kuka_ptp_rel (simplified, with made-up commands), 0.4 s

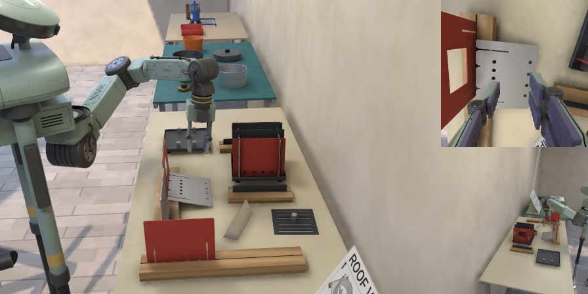R joints -48 107 70 116 -119 -103 37, 589 -85 154, -10 4 -99, 93 -36 -10, 38. Torso joints 612. Base. Camera -16 -1260 805, 45 77 -45, 86 -51 -2

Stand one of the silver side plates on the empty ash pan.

PTP_REL {A1 6.46, A2 -2.75, A3 7.36, A4 2.64, A5 0.37, A6 2.53, A7 -2.14}
GRIP(40.0)
SET_torso({t1 -0.8})
